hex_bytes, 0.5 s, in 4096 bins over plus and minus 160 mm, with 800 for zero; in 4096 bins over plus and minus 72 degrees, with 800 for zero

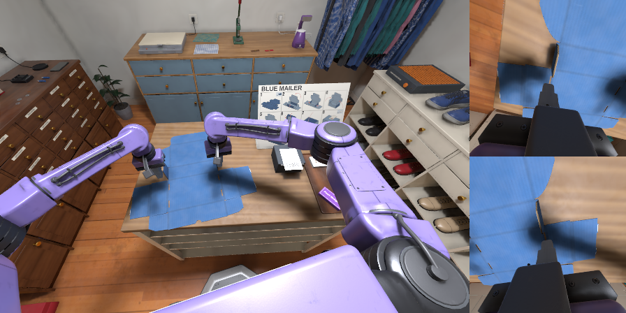R -64 587 426, -2 100 0, 97 2 22, 0. L -300 588 370, 2 100 1, 97 -2 22, 0. Base. Head -16 52. Camera 1537, 0 79 62, 100 0 0

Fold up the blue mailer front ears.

317AAD9397F18027FFFFF31854E9348118037FFFFF800800800800800
